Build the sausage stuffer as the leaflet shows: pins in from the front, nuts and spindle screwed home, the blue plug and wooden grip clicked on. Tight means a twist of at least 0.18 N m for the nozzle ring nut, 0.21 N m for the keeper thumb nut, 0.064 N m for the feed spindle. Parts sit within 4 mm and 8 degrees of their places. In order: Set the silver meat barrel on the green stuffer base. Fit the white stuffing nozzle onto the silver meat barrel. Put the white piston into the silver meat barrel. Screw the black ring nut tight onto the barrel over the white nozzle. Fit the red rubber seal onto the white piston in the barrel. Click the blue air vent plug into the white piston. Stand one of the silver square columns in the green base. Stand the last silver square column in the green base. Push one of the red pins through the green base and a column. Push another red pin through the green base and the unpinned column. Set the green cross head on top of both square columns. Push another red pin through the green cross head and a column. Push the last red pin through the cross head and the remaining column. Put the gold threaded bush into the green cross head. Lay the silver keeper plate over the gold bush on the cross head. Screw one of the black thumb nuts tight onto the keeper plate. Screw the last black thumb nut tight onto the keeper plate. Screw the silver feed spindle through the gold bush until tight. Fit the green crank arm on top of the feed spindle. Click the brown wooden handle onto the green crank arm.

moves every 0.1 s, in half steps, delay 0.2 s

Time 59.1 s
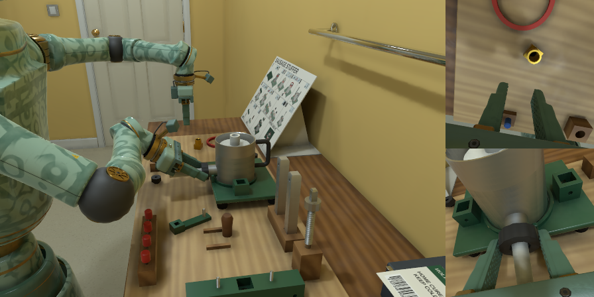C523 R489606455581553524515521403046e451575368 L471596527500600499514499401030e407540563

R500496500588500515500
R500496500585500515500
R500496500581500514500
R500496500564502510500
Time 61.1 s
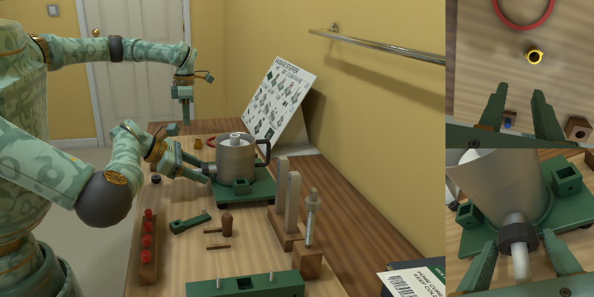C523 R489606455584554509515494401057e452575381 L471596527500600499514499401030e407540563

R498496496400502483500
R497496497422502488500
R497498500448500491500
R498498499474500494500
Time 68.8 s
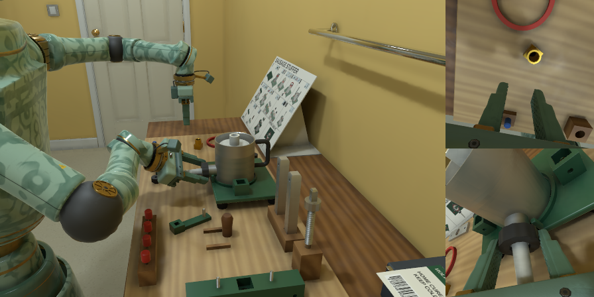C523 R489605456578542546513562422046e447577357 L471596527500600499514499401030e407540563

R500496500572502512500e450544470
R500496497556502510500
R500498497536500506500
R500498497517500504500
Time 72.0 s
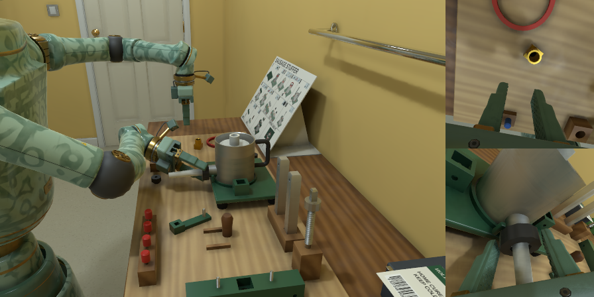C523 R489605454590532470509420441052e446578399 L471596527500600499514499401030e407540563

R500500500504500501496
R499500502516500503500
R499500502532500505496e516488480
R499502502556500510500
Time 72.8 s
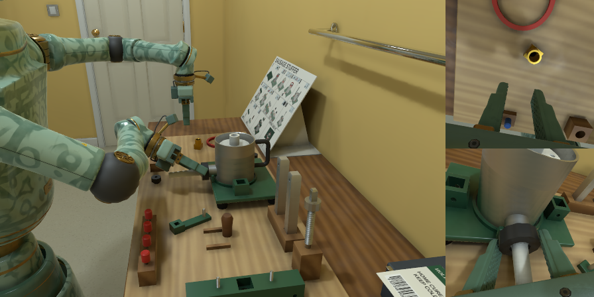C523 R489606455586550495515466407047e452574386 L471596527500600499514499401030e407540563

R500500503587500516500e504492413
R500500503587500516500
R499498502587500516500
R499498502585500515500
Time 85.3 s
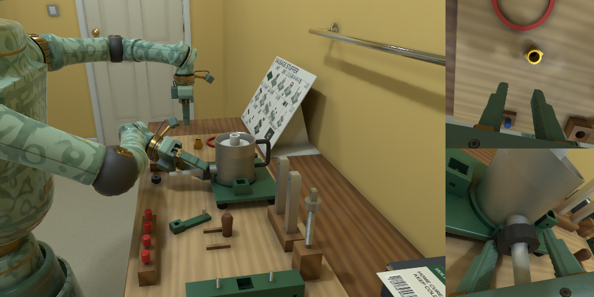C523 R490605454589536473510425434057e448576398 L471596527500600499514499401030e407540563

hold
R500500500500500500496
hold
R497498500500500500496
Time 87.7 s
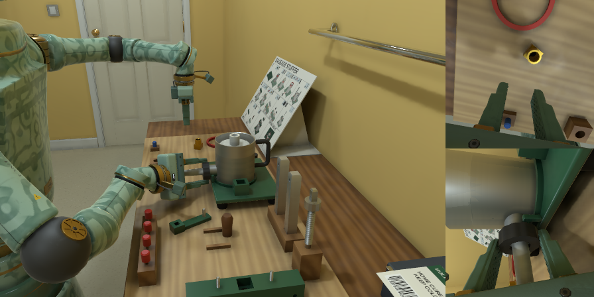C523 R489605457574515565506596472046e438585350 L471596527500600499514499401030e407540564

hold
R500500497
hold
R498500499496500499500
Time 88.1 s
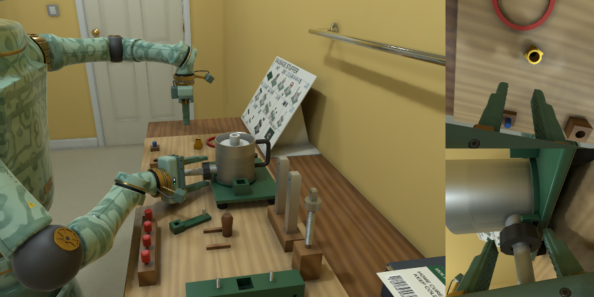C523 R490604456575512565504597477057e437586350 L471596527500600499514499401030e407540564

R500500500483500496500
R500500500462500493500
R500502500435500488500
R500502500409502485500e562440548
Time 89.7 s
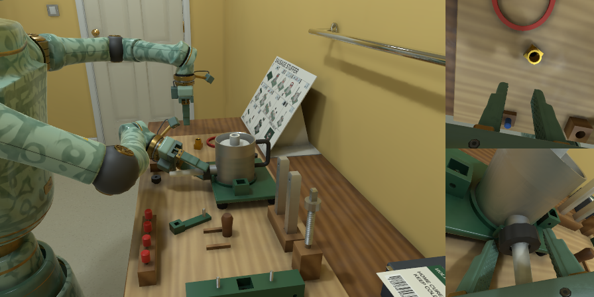C523 R490605454589535472510424436057e448575399 L471596527500600499514499401030e407540563

R500498500
R500498500500500500500e505492504
hold
hold
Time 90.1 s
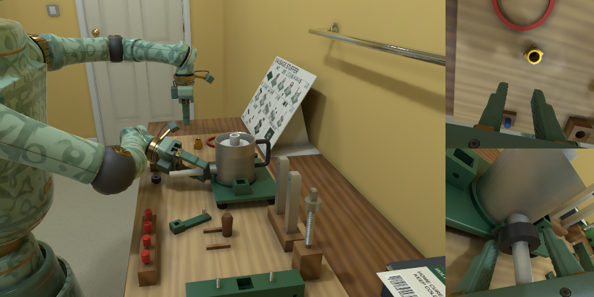C523 R490605454590530468508416446057e447576401 L471596527500600499514499401030e407540563

R500500500500500500496
R500498500500502500500
R498498499500502500496
R498500499500500500496
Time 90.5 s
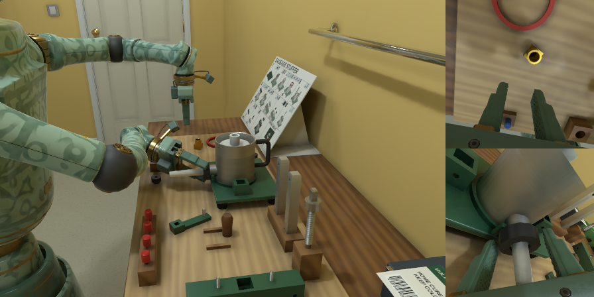C523 R490606454590530468508416446053e447576402 L471596527500600499514499401030e407540563

R500500500500500500496
R500498500503500500496
R500500500514500501500
R500500500527500504500
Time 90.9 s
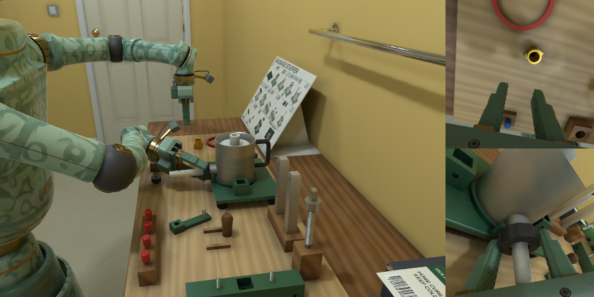C523 R490605454590530467508416446048e447576401 L471596527500600499514499401030e407540563

R500500500549500509496
R499502502568500511500
R499502502575500512500
R499500502580500513500
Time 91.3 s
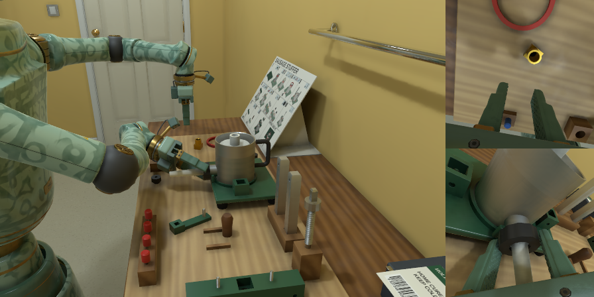C523 R490606454589539475511430429048e449574397 L471596527500600499514499401030e407540563

R499500502580502513500e519484425
R499498502575502512500
R499498502556502510500
R500498500538502507500
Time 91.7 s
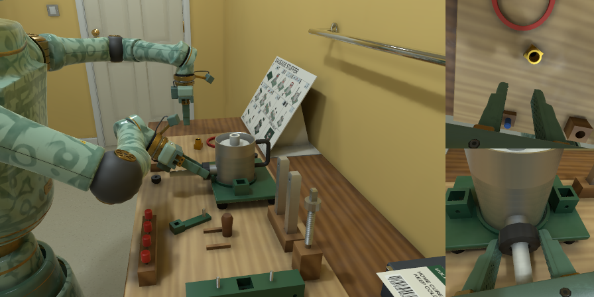C523 R490606455584554508516490402048e455570378 L471596527500600499514499401030e407540563

R500498500519502502500
R500498500507502501510
hold
hold
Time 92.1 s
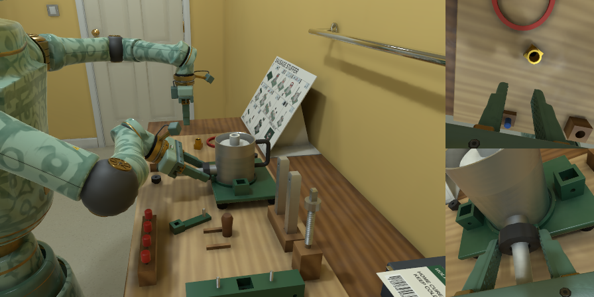C523 R490606456582554521516514402048e454570373 L471596527500600499514499401030e407540564

hold
R498500499496500499500
R500500497487500497500
R500500497471500495500
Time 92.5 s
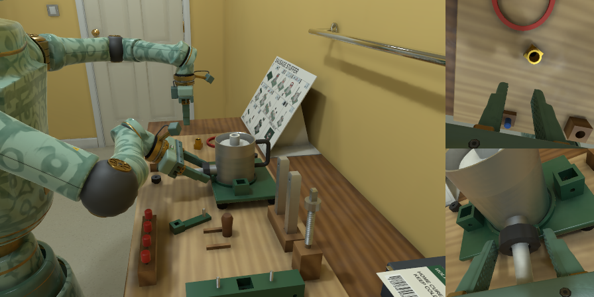C523 R490606456582554520515513402058e454571373 L471596527500600499514499401030e407540563

R500500497448500491500
R500498497428500488500
R500496497415500485500
R500496497409502485500
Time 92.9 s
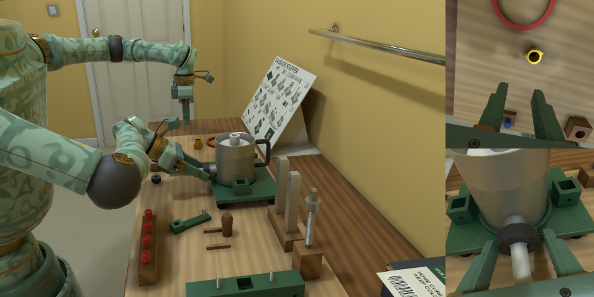C523 R490606455585553501515477404058e454571383 L471596527500600499514499401030e407540563

R500496497412502485500e470516579
R500496497417500484500
R498496499436500490500
R498498499459500493500
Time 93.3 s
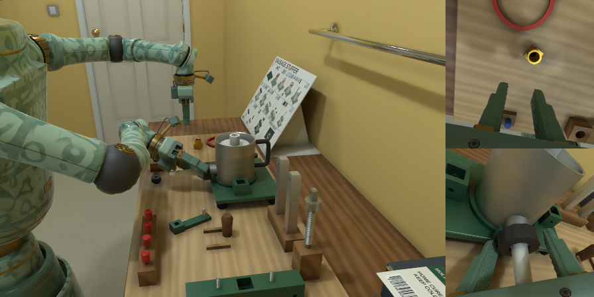C523 R490605454589534470509422438058e448574400 L471596527500600499514499401030e407540563

R498498499481500495500
R498498499494500498500
hold
hold
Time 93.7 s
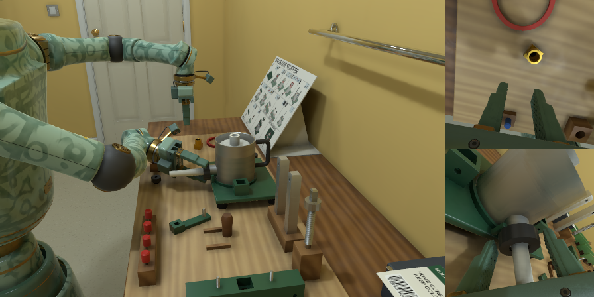C523 R490605454590525465506411455058e446576403 L471596527500600499514499401030e407540563

R498500499500500500496
hold
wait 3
R500500500503500500496
R500500500513500503500
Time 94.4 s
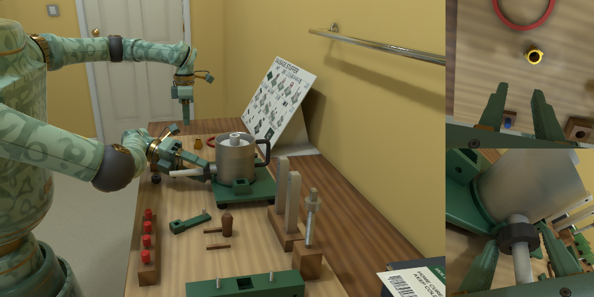C523 R490605454590525465507411455054e446576403 L471596527500600499514499401030e407540563

R499498502526500506496
R499500502548500508500
R499502502566500510496e531478456
R499502502575500512500
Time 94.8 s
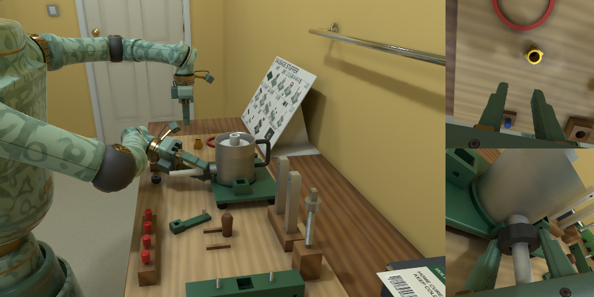C523 R490605454589532469509419442048e448575400 L471596527500600499514499401030e407540563

R499502502578500512500
R499500502577500513500
R500500503572500512496
R500498503558500508500
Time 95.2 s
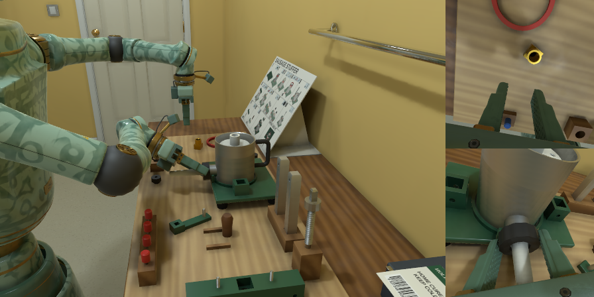C523 R490606455586550492514462409047e454571386 L471596527500600499514499401030e407540563

R499498502539500506506
R499498502520500504500
hold
hold
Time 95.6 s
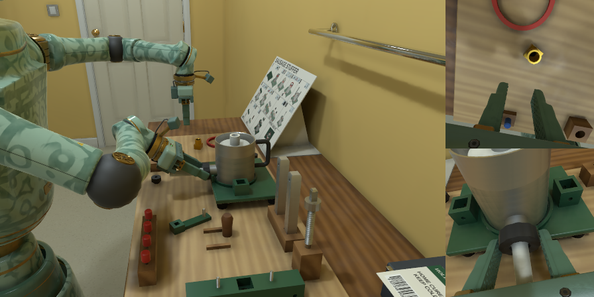C523 R490606455583555512515498401048e455570377 L471596527500600499514499401030e407540563

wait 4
R500500500
hold
hold
R500500500500500500512 L518500507500500500516
R498500499 L541500516
R491494498 L574498526500498500500
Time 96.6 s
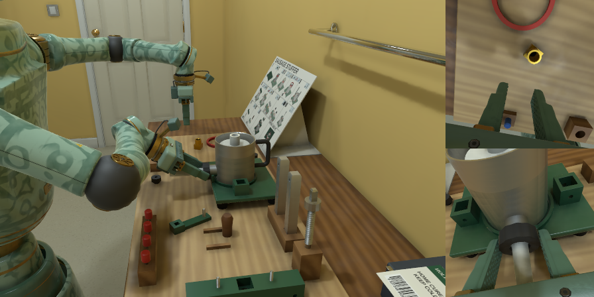C523 R490606455583555512515499401059e455570377 L472596527500600499514499401035e408540563

R481486495 L596498534
R468478489500500503500 L594504533
R458472476499500507500e497506485 L583510528
R458476450497500523500e499498460 L555518518
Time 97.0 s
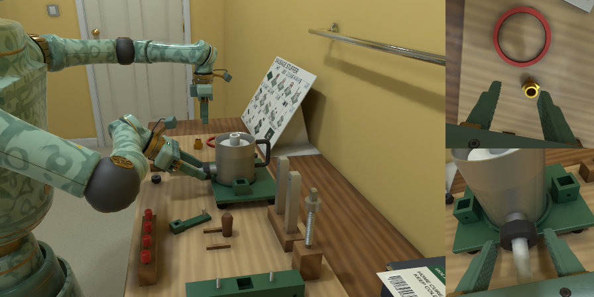C523 R486603454582555513515499401059e454572376 L490596534499600499515499401046e420541553

R465484425494500539500e500488436 L526524509503498497500
R476490403491500549500 L509522505
R478492387489502558500 L503516503
R479492383488502562500 L500508500
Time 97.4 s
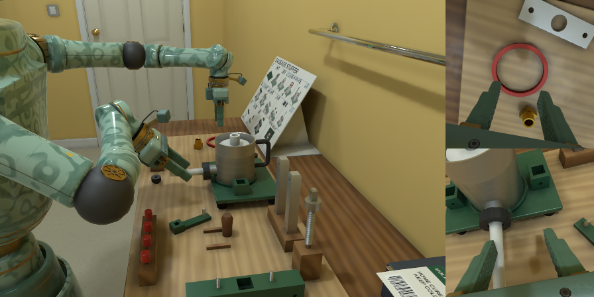C523 R478600439566575511516500401059e454569363 L498601536500600499516499401046e426544547

R476492380488500565500
R475488382490500564500
R476486390491502559500
R481488415492502548500
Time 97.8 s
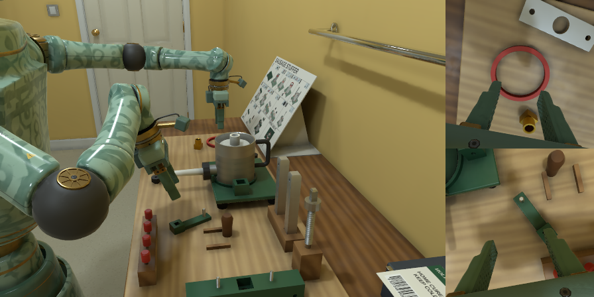C523 R473598414526596504516500401059e450558341 L498602536501600500516500401046e426545547

R487490446496500533500
R493494474
R498496490498500506500
hold
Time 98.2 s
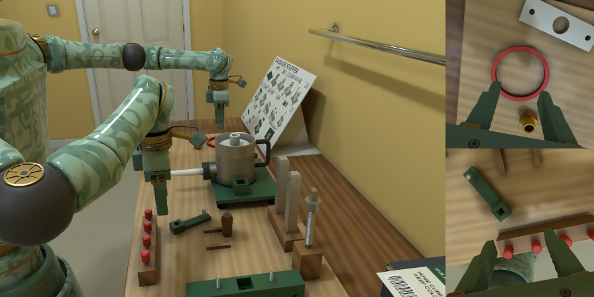C523 R470596401501600502516501401059e447553333 L498602536501600500516500401046e426545547

hold
L501518498
L501538498500502500500
L498544499
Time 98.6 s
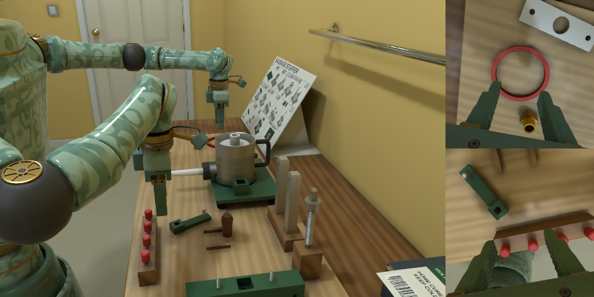C523 R469596401500600501516501401059e447552333 L498604536501600500516500401046e426545546

L499538502
L500534500
L498534499
L498526499
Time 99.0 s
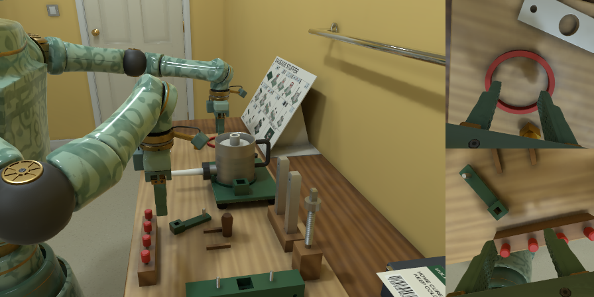C523 R469596401500600501516501401059e447552333 L499613536500600500515500401046e426550545

L500516500
L500506500
L498500499498500499516
hold
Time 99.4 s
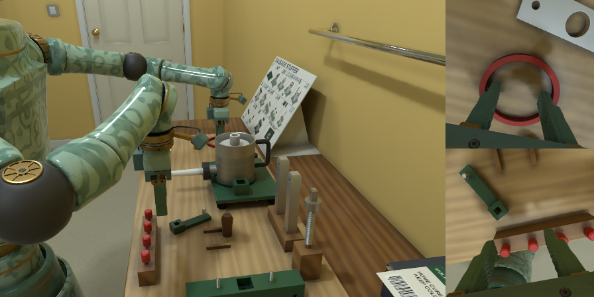C523 R470596401500600501516501401059e447552333 L499617536501600500515500401046e427552544

hold
L500500500
L500498500
L500488500e499486504
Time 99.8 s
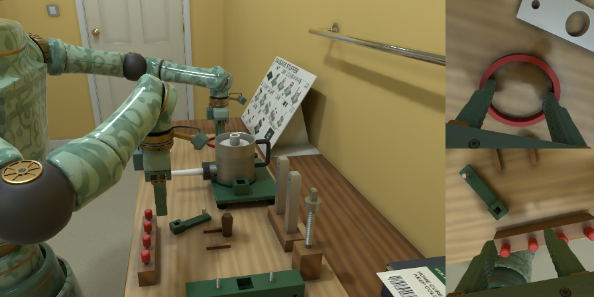C523 R469596401500600501516501401059e447552333 L499617536501600499515499401060e426552544

L499476502
L499468502
L498470499
L498478499
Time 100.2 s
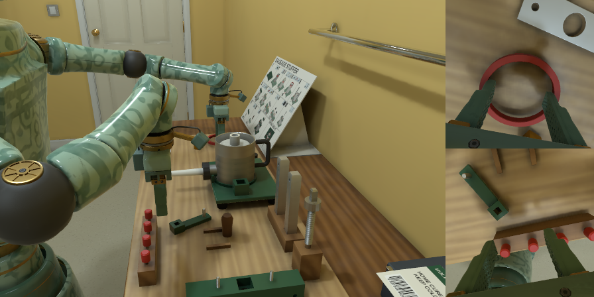C523 R469596401500600501516501401059e447552333 L499613536501600499515499401059e426549545

L498486499
L500492500
hold
hold
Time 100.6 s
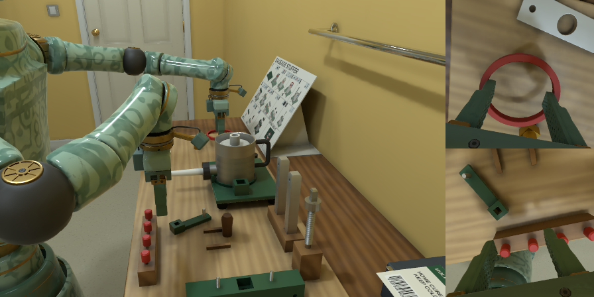C523 R470596401500600501516501401059e447552333 L499610536501600499515499401059e426548546

hold
L501484486
L504468467
L507446444503498500500
L509430425
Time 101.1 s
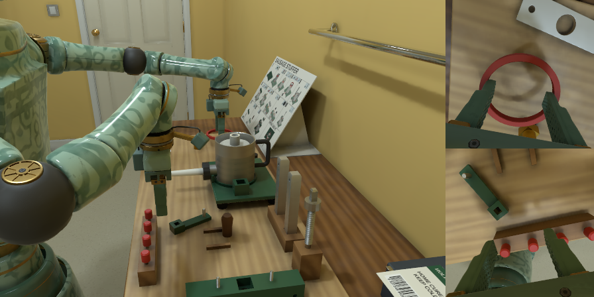C523 R470596401500600501516501401059e447552333 L499607534501600499515499401059e427546545

L511420414500498500500
L512418412
L512420412500498500500
L512422409500496500500
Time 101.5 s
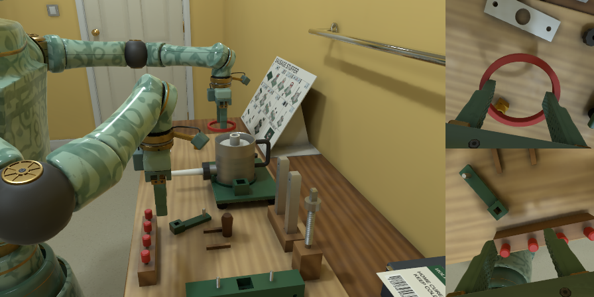C523 R470596401500600501516501401059e447552333 L501592518501600500517500401059e432538540

L513434405
L514448400499498502500e534460430
L513466395500498500500
L514478390500496500500
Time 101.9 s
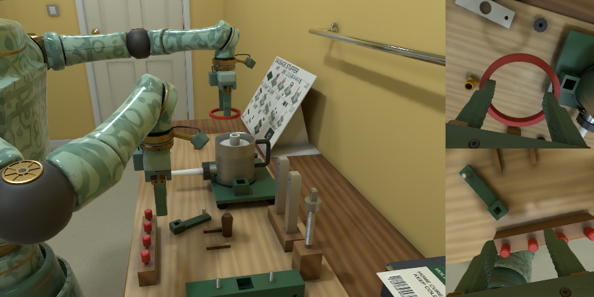C523 R469596401500600501516501401059e447552333 L503577497501600500519500402059e438529527

L515490386
L516500385500498500500
L515508399501498498500
L511514416
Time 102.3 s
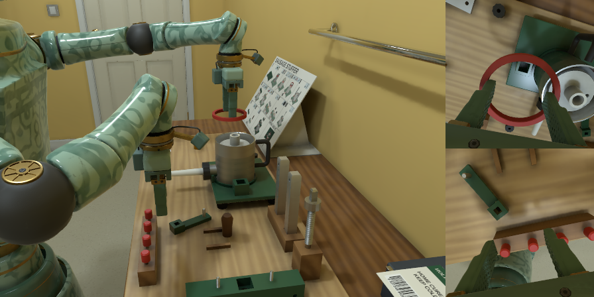C523 R470596401500600501516501401059e447552333 L506573473500600500521500402059e444527506

L508522445498498499500
L504526473
L502524491
L500516500501500498500
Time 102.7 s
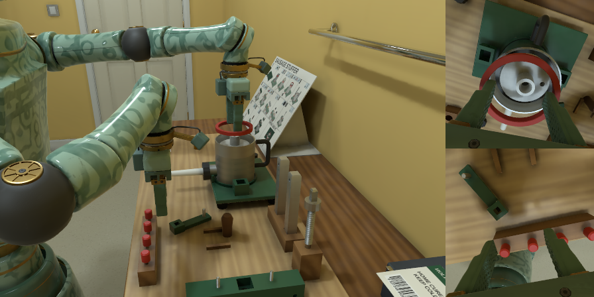C523 R470596401500600501516501401059e447552333 L508577457500600500523500403059e444529491

L499508502
hold
hold
hold
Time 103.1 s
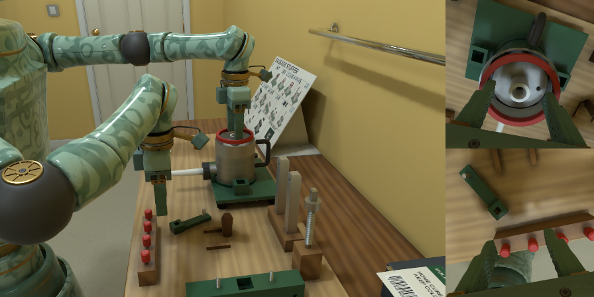C523 R470596401500600501516501401059e447552333 L508580457501600501523501403059e444531491

L500502500
L500506500498500499500
L497508500
L499508502
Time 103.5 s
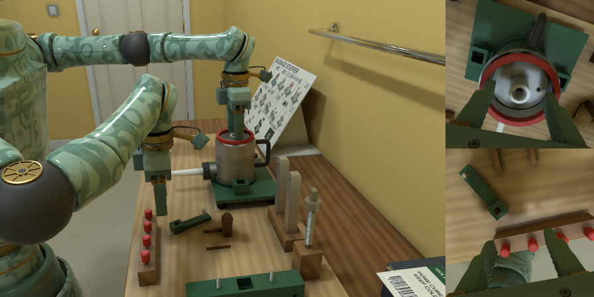C523 R470596401500600501516501401059e447552333 L509581457501600500523500403059e444531492

L498512499
L498516499
L499518502
L499514502
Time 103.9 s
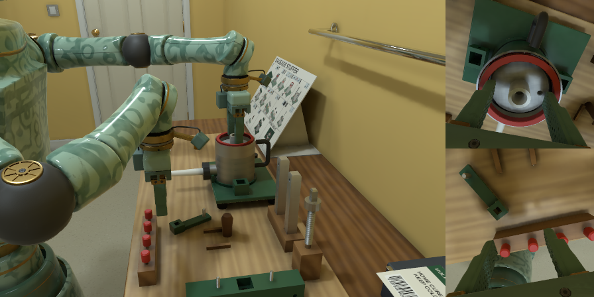C523 R470596401500600501516501401059e447552333 L509584457501600500523500403059e444532492

L498508499
hold
hold
hold
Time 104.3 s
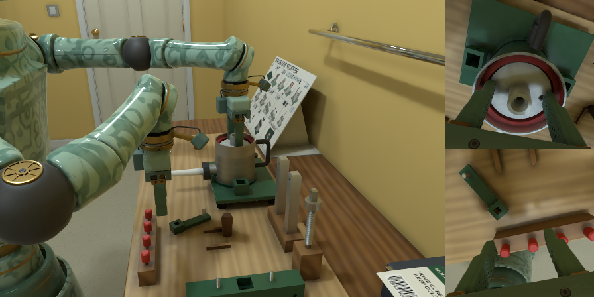C523 R470596401500600501516501401059e447552333 L509586457501600500523500403059e444534493

L499498502500500500494
hold
hold
hold
L498492499
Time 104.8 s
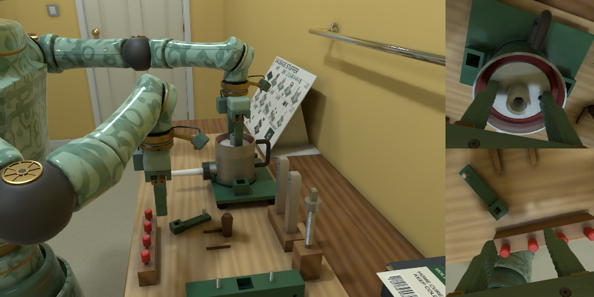C523 R470596401500600501516501401059e447552333 L509586457501600500523500403053e444534493

L498480499
L500462500500500500497e498474496
L500444500e498464490
L491440505500498500494
L478452518500496500500
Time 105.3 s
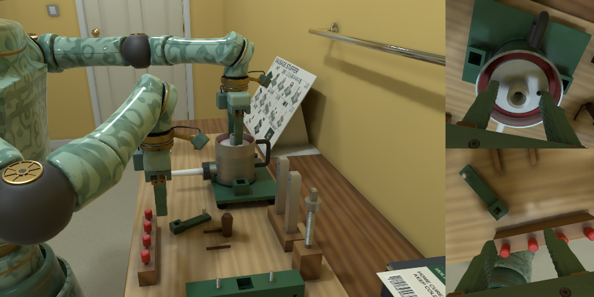C523 R470596401500600501516501401059e447552333 L509581457501600500523500403050e444529492

R499500502 L460476540500492500494
L440502562499488502500
L423522576499486502497
L413532582499484502500
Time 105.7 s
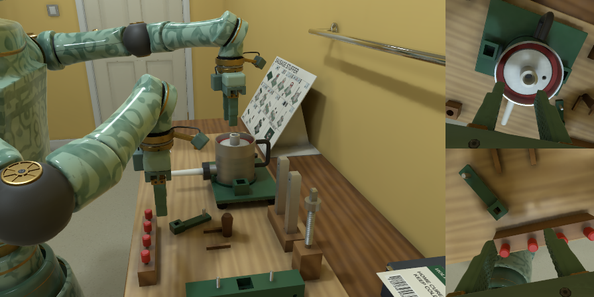C523 R470596401500600501516501401059e447552333 L503573463502600500527500404038e443526510

L410532582499484502500e451504620
L411532585500484503500
L412532583500484503500
L411534585499482504500
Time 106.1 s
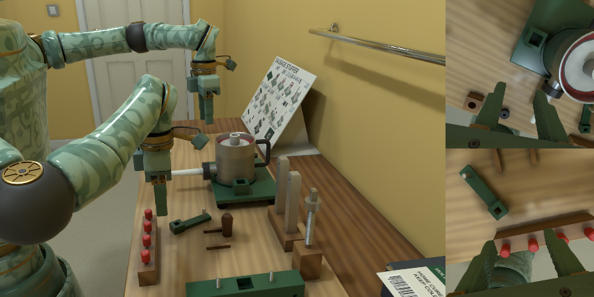C523 R470596401500600501516501401059e447552333 L485579480503600500538499407035e433527537

L411534585500482503500
L411534585500484503500
L412534583500484503500
L412534583499484502500
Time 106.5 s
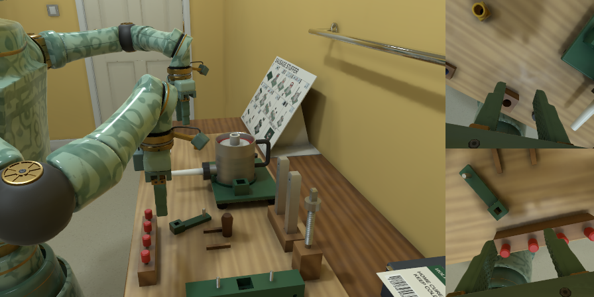C523 R470596401500600501516501401059e447552333 L467586499502600500549499413035e416531557

L416534579499484502500
L425534570500486503500
L443534551502490501500
L466536532502494501500
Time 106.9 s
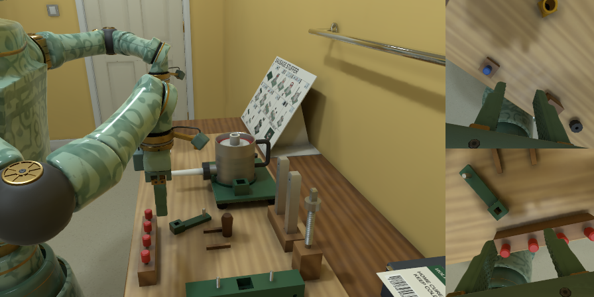C523 R469596401500600501516501401059e447552333 L449594517502600499559498419035e395535570

L483532515
L492524507
L496514502500498500500
hold
